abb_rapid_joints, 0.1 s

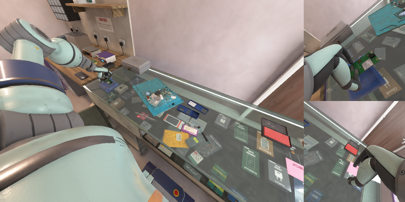R joints 89 86 -88 136 60 -67 56, 437 -332 167, -1 1 -100, 100 0 -1, 22, tips 15 21 124, 15 73 126, 6 43 74, -10 40 66. L joints -45 111 -17 58 17 40 92, 429 736 59, -1 0 -100, -100 10 1, 22, tips 17 -21 107, 17 -71 107, 7 -44 65, -10 -42 57. Torso joints 425. Camera 112 49 521, 55 42 -72, 60 -80 -1
T_ROB_R: MoveAbsJ [88.8,86.2,-88.3,136.4,60.3,-67.5,56.5], vmax, fine, tool0;
T_ROB_R: g_MoveTo 21.7;
T_ROB_R: Set_thumb [14.9,21.4,123.9];
T_ROB_R: Set_index [15.0,72.7,125.6];
T_ROB_R: Set_middle [6.2,43.4,74.4];
T_ROB_R: Set_ring [-9.8,40.2,66.1];
T_ROB_L: MoveAbsJ [-45.1,111.2,-16.9,57.7,17.2,39.6,92.2], vmax, fine, tool0;
T_ROB_L: g_MoveTo 21.6;
T_ROB_L: Set_thumb [17.1,-20.8,107.1];
T_ROB_L: Set_index [16.8,-70.5,107.2];
T_ROB_L: Set_middle [6.6,-44.2,64.5];
T_ROB_L: Set_ring [-9.8,-41.9,57.3];
Set_torso [424.7];

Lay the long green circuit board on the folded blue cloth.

T_ROB_R: MoveAbsJ [88.3,86.1,-87.0,136.4,60.9,-68.0,56.2], vmax, fine, tool0;
T_ROB_R: g_MoveTo 21.6;
T_ROB_R: Set_thumb [15.1,21.2,124.0];
T_ROB_R: Set_index [15.1,71.6,125.2];
T_ROB_R: Set_middle [6.1,43.5,74.6];
T_ROB_R: Set_ring [-9.8,39.5,65.8];
T_ROB_L: MoveAbsJ [-38.7,113.2,-22.4,59.3,16.3,40.7,94.1], vmax, fine, tool0;
T_ROB_L: g_MoveTo 6.8;
T_ROB_L: Set_thumb [16.5,-23.6,106.0];
T_ROB_L: Set_index [17.2,-65.5,105.0];
T_ROB_L: Set_middle [6.6,-44.3,64.5];
T_ROB_L: Set_ring [-9.8,-41.6,57.7];
Set_torso [401.4];
